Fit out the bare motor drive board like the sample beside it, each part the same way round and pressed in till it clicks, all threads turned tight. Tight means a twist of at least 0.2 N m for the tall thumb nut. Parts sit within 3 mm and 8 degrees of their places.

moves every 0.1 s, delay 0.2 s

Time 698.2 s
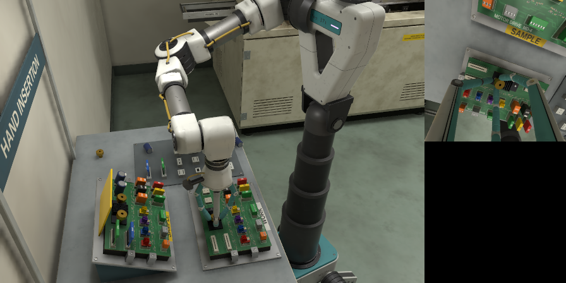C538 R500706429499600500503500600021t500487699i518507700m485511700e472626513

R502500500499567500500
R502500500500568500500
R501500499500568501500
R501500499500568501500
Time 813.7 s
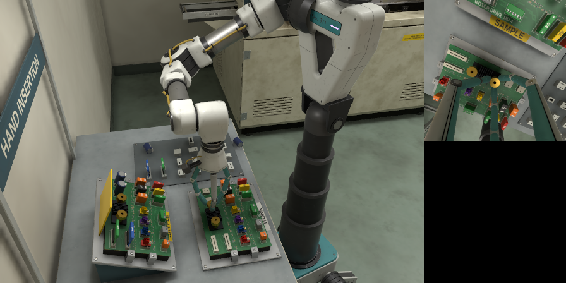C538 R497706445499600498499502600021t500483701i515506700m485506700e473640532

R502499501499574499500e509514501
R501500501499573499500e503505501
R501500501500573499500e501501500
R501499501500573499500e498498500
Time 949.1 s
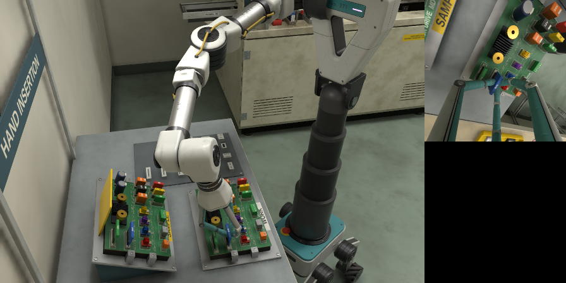C538 R508706417522597507596477517002t500495697i504507695m496507695e496612498

hold
R500509502
R501506502
R500503501
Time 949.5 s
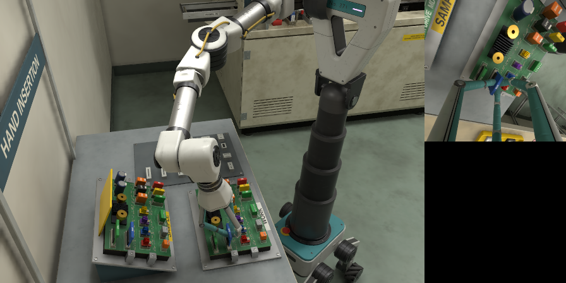C538 R508706417522597507596477518002t500496697i504508695m496508695e496612498

R501500501
R501497502
R502495502
R502492501
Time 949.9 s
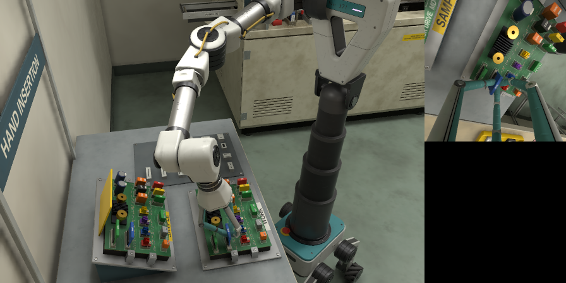C538 R507706417522597507596477517002t500495697i504507695m496507695e496612498

R502490501
hold
hold
hold
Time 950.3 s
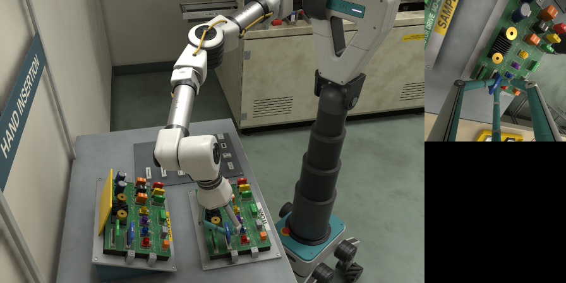C538 R507704417522597508596477517002t500494698i504507695m496507695e495610499

R501498500
R502499500
R501499500
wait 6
R501499502496499501500
R501499504492499501500
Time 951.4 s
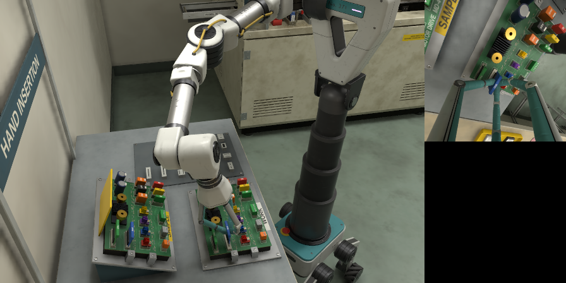C538 R507703417522597508596477517002t500494698i504507695m496507695e495610499

R500500506488499501500
R500500507487499500500
R501502505
R502504502495500500500
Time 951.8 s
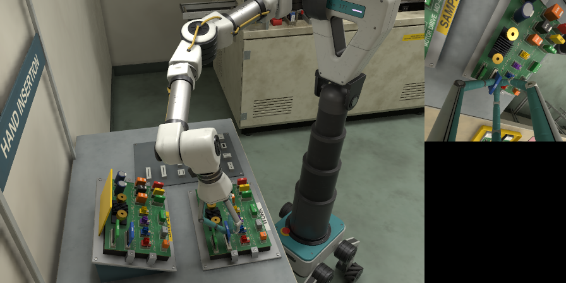C538 R507703418521598499596479520002t500494698i504507695m496507695e490609504

R502504500
hold
R501501501
R501500502
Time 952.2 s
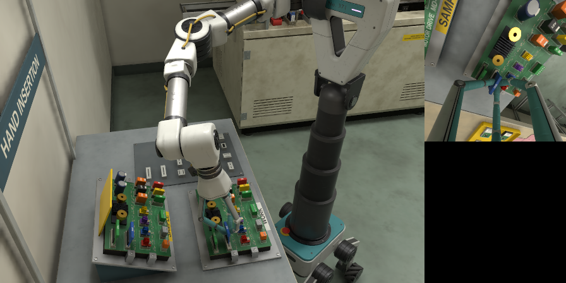C538 R507705418521597493596480522002t500494698i504507695m496507695e486610509

hold
R501499503
hold
R501500501
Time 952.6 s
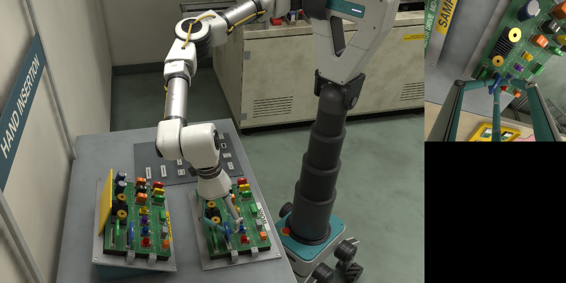C538 R507705419521597493596481522002t500494698i504507695m496507695e486610510

R502501499503500501500
R502502496506500501500
R503503495508500502500
R502504494509500502500
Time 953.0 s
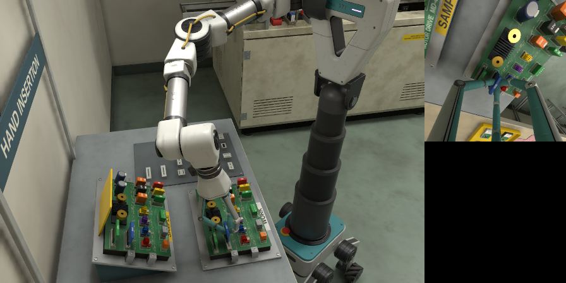C538 R507705419521598494596480521002t500494698i504507695m496507695e486610510

R502504494510500502500
R503504494510500502500
R503506495
R503507498
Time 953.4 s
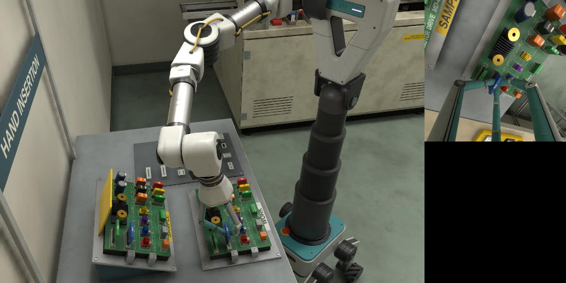C538 R507705418519598504596480519001t500494697i504507695m496507695e492610502

hold
hold
R500507501500500500500
hold
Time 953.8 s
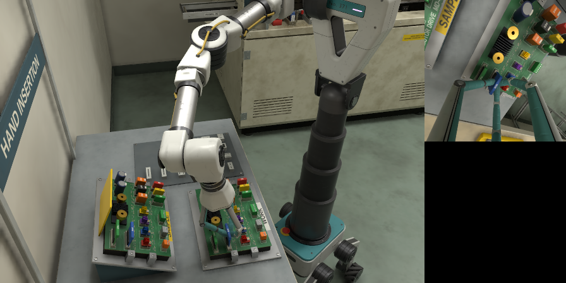C538 R508705417519598508596480518001t500494697i504507695m496507695e496611497

hold
R501509501
R501511501
hold
hold
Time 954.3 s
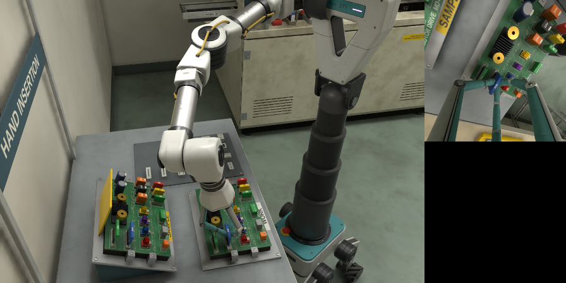C538 R508706417519598508596480519002t500494697i504507695m496507695e496611497

R500511501
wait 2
R500507501
R500504501
R500500501
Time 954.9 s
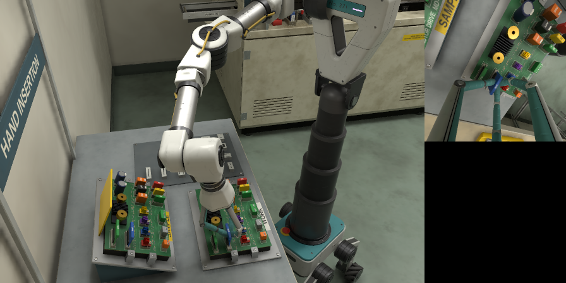C538 R508706417519598508596480519002t500495697i504507695m496507694e497611497

R501496501
R501492501
R502489501
R502490501
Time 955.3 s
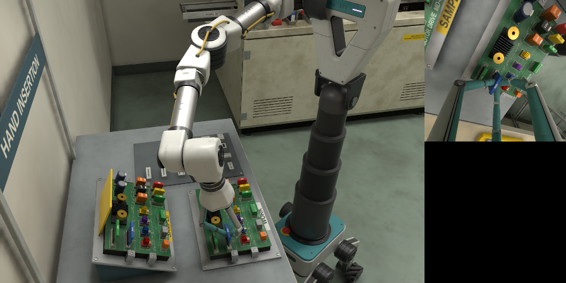C538 R507705417519598508596480519002t500495697i504507695m496507695e496611497

hold
hold
hold
hold
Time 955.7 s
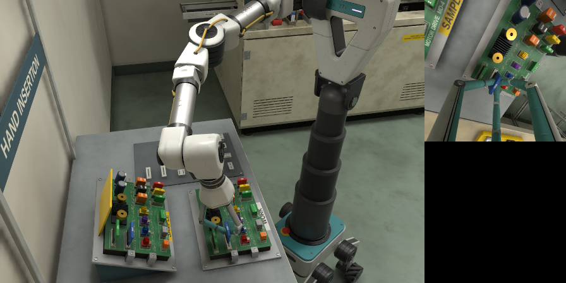C538 R507703417519598508596480518001t500494698i504507695m496507695e495609498

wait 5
R501499503495500499500
R501500505491500497500
R500501507488500495500
R501501507487500494500
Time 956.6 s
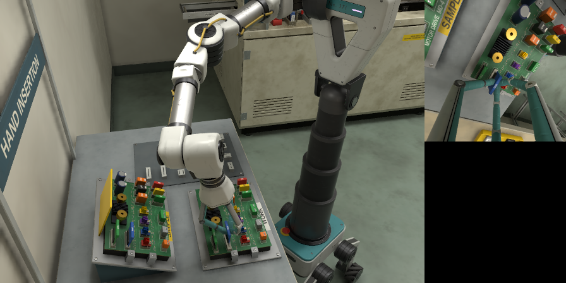C538 R507703417519598506596480519001t500494698i504507695m496507695e494609499

R501502505490500496500
R502504502
R502503500
R502503500
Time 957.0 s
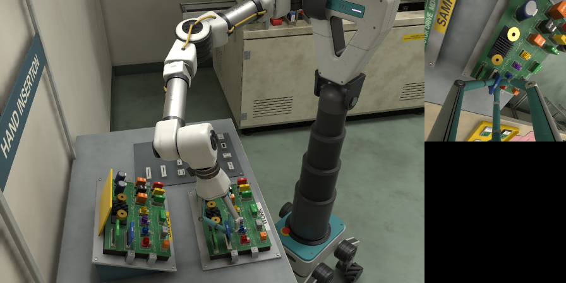C538 R507704419524597494595477522001t500494698i504507695m496507695e486611509

hold
R501500502
hold
R501499503
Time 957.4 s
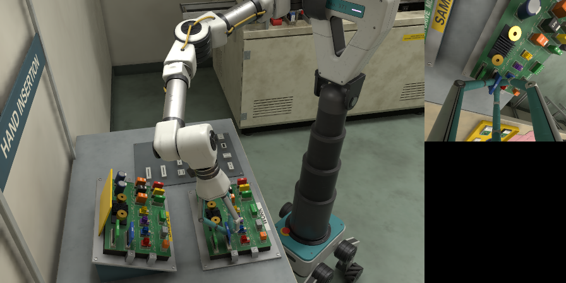C538 R508705418525597493595477522001t500494698i504507695m496507695e486611510

hold
R501500501501500500500
R501501499503500500500
R502503497506500501500
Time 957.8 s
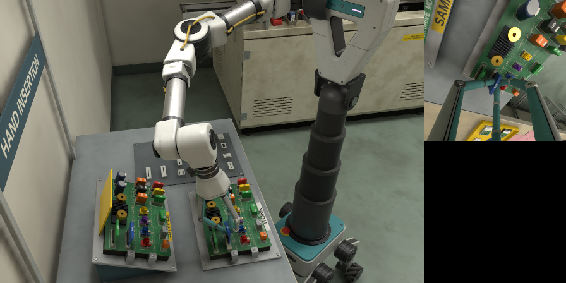C538 R507705419525597493595477522001t500494698i504506695m496507695e485611511

R502503496509500502500
R503503495510500502500
R503503494510500502500
R503504494510500502500
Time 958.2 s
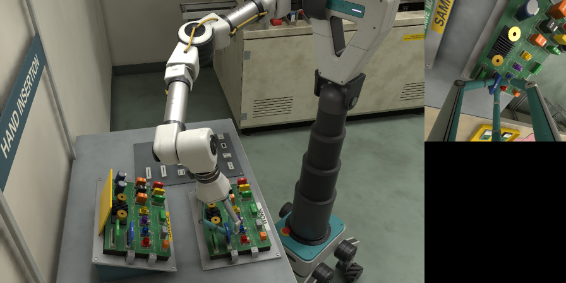C538 R507705418524597499595477520001t500494698i504506696m496507695e488612507

R503505496
R502505499503500501500
hold
R501505502
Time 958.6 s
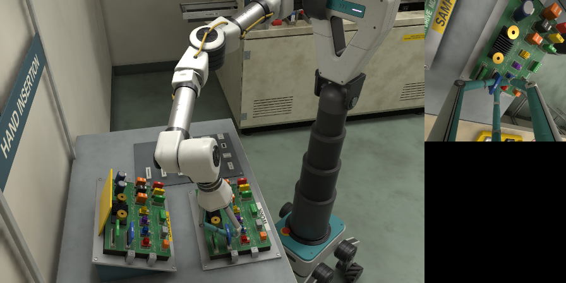C538 R508706417522597508595476518001t500494697i504507695m496507695e496612498

hold
hold
R501507501
R501510501
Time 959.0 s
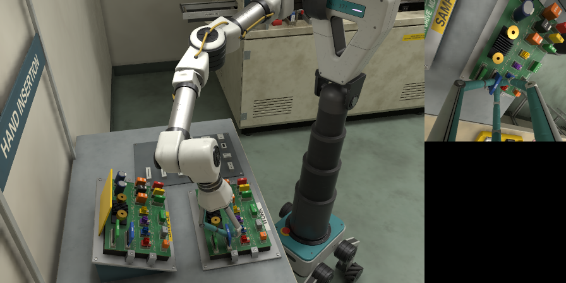C538 R508706417522597507596477518001t500494697i504507695m496507695e496612498

R501512501
R502512500
R501512501
hold
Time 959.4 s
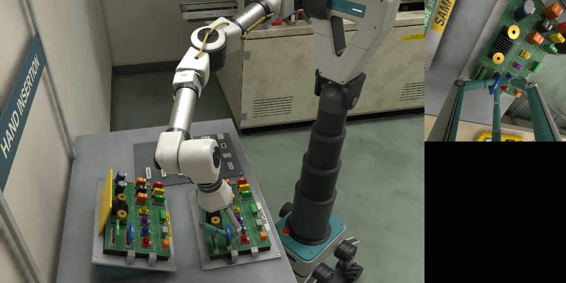C538 R508706417522597507595477518002t500495697i504507695m496507695e496612498

hold
hold
R501506501
R501504501
R501502501
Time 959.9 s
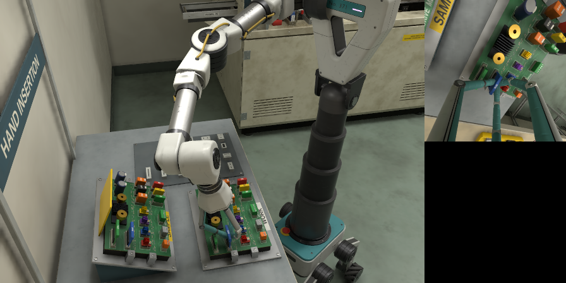C538 R508707417522597507595477518001t500495697i504507695m496507695e497613498

R501500501
R502499501
hold
hold
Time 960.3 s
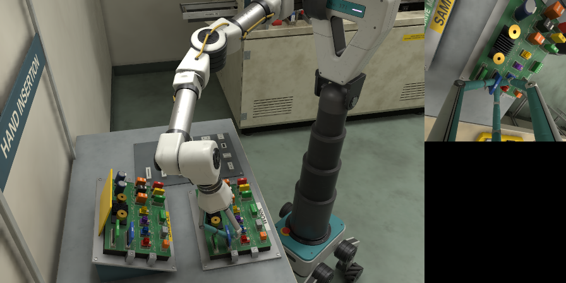C538 R508707417522597508595477518001t500494697i504507695m496507695e496613498

hold
hold
hold
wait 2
Rt500487500i515505504m485505505
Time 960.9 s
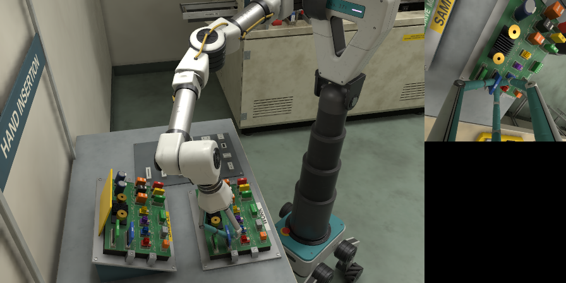C538 R508707417522597508596477518001t500494697i504506695m496506695e496612498

Rt500490498
R501500501t500491497i520507505m483506505
Rt500488500i513505503m487505503
Rt500488503i503501501m497501501
Rt500489506i497499500m501500500
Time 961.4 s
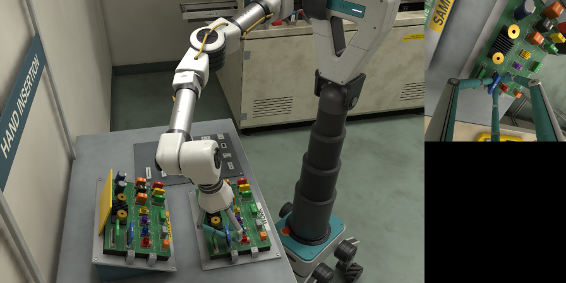C538 R508707417522597508596477518025t500486695i518511699m482511700e496613498

Rt500497505m504499499
Rt500503504i497499499m503499499
Rt500505503
Rt500505502
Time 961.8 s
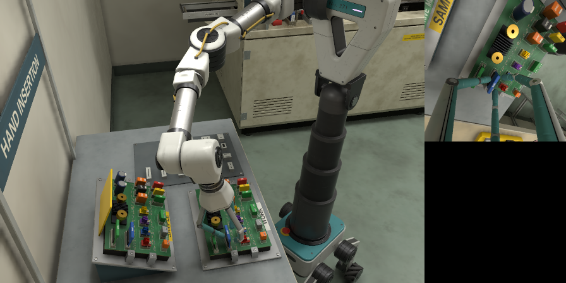C538 R508706417522597508596477518031t500482698i521512700m479512700e496612498

Rt500502500
Rt500498497
Rt500492497
Rt500492496
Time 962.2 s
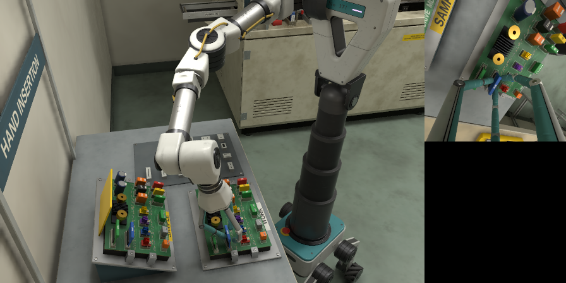C538 R508707418522597508596477518024t500489700i519511699m481511700e496612498

Rt500492497
Rt500486503
Rt500489505
Rt500499505
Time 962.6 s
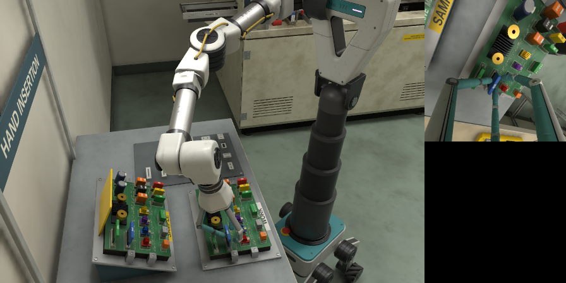C538 R508707418522597508596477518027t500485695i519511699m481511700e496613498

Rt500505504
Rt500508503
Rt500504504
Rt500497503
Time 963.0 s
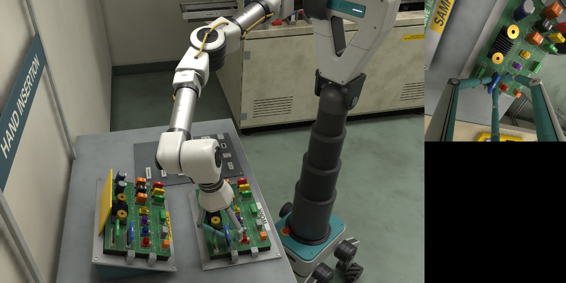C538 R508707417522597507596477518027t500485699i519511699m481511700e496612498

Rt500489501
Rt500491498
Rt500492497
Rt500492496
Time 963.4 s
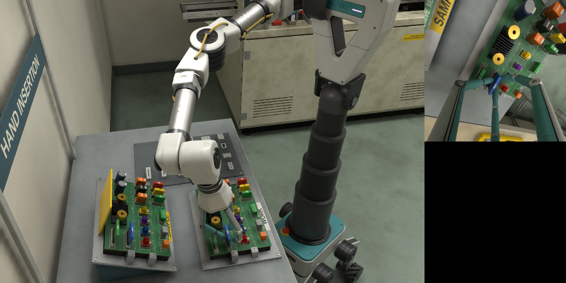C538 R508707418522597508596477518026t500487702i519511699m481511700e496613498

Rt500491497
Rt500489500
Rt500489505
Rt500497505
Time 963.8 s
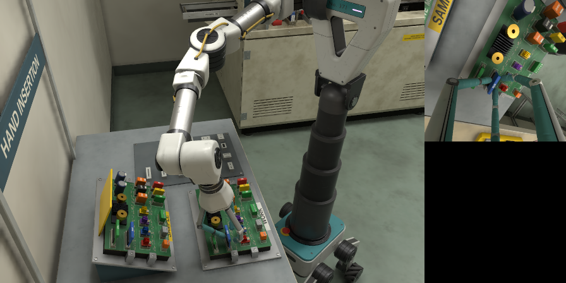C538 R508707418522597508595477518028t500483695i519511699m481511700e496613498

Rt500504504
Rt500506504
hold
Rt500497503
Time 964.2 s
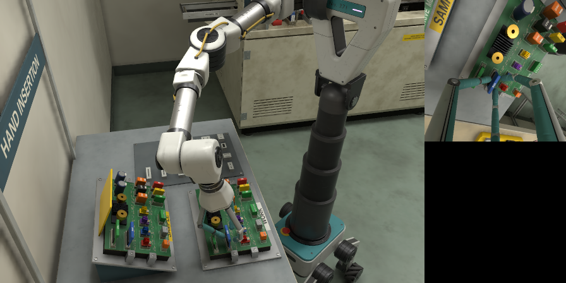C538 R508707417522597507596477518028t500484699i519511699m481511700e496612498

Rt500491501
Rt500490498
Rt500492497
Rt500492496
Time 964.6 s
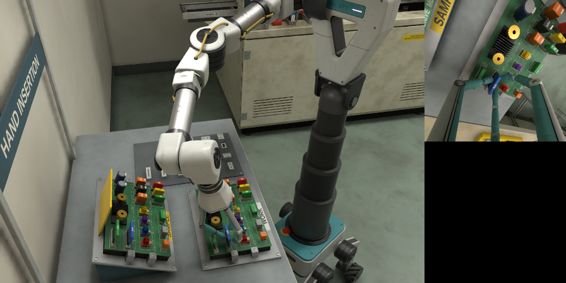C538 R508707418522597508596477518026t500486702i519511699m481511700e496612498

Rt500491498
Rt500489501
Rt500488505
Rt500496505
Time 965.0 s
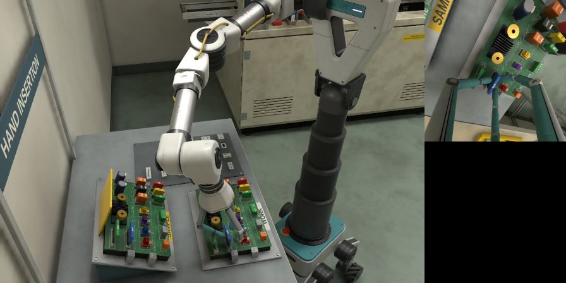C538 R508707418522597508596477518028t500483695i519511699m481511700e496613498

Rt500503504
Rt500505504
R500499500t500502504
R501494500t500496503
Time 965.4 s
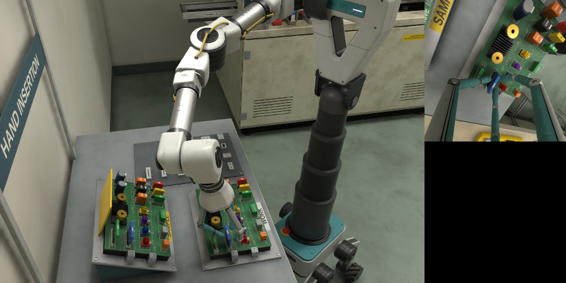C538 R508707417522597507596477518028t500484699i519511699m481511700e496612498

R502486500t500491500
R501479500t500492497
R504473503500498500500t500492497
R509470508499495502500t500499497
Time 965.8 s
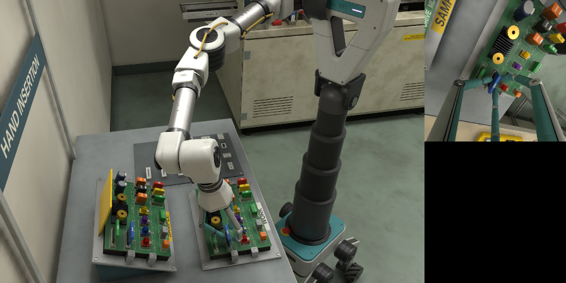C538 R508706417522597508596477518028t500483703i519511699m481511700e495612498

R517470516497490504500t500503499
R526473526494483507500t500505500
R534475534493477508500t500504501
R539476538493474510500
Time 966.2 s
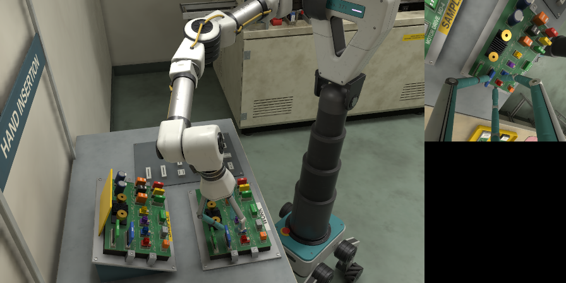C538 R509697419520598507595479523031t500478699i519511699m481511700e491606501

R539477537494474510500
R536480534495476509500
R530485529496480507500
R522491522498485506500
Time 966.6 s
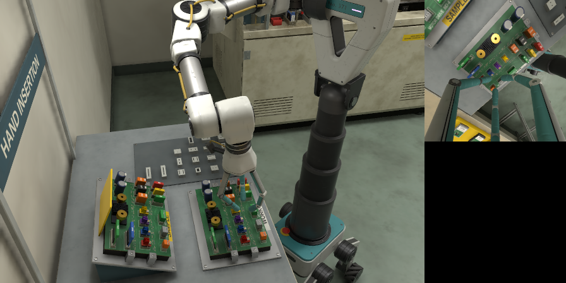C538 R519690430508600503587491548029t500482700i519511699m481511700e484596509

R515496515499490504500
hold
hold
hold
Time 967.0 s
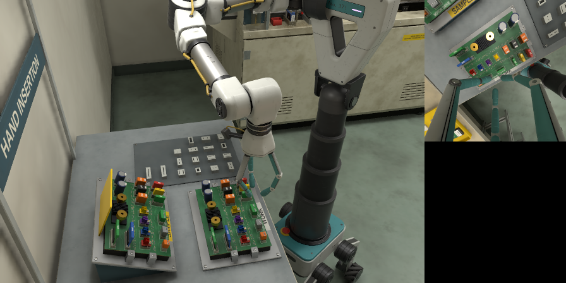C538 R526686438501600500577500564029t500482700i519511699m481511700e482591512

hold
R502499500t500499500
Rt500488503i509505503m491505503
Rt500463506i530517506m470517506
Rt500442503i550529503m450529503
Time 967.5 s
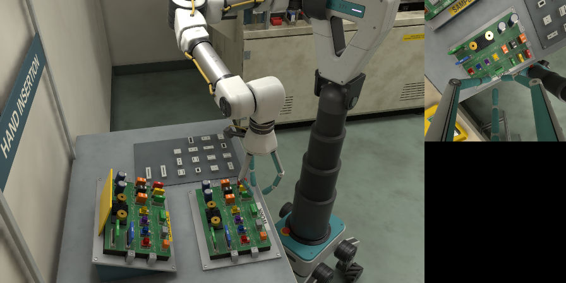C538 R527686439500600500576500565029t500482700i519511699m481511700e482591512

Rt500442497i552530496m448530496
Rt500459494i535520494m465520494
hold
hold
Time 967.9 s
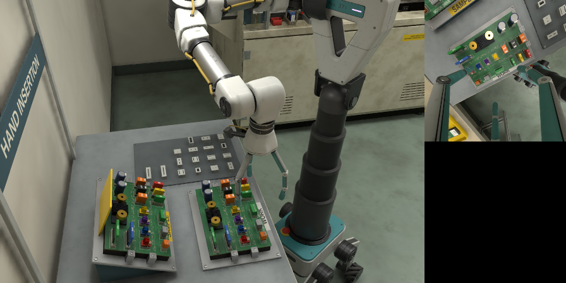C538 R527686439500600500576500565142t500423704i567539704m433539704e482591512

hold
hold
hold
hold
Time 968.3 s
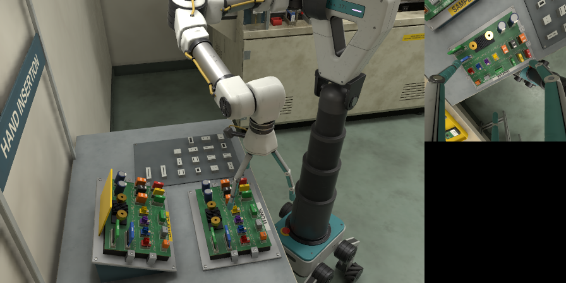C538 R527686439500600500576500565175t500404700i583548700m417548700e482591512

hold
hold
hold
hold
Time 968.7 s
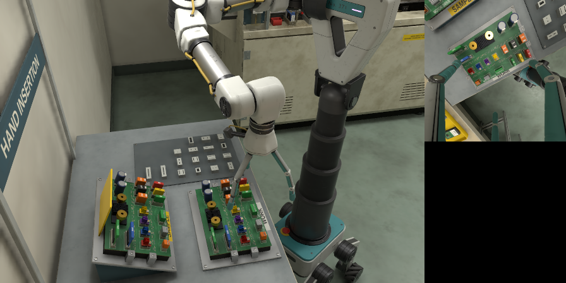C538 R527686439500600500576500565175t500404700i583548700m417548700e482591512

hold
hold
hold
hold
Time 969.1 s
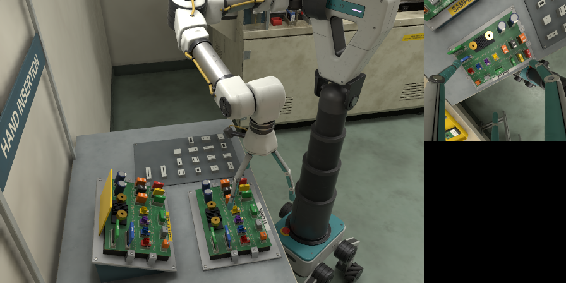C538 R527686439500600500576500565175t500404700i583548700m417548700e482591512

done
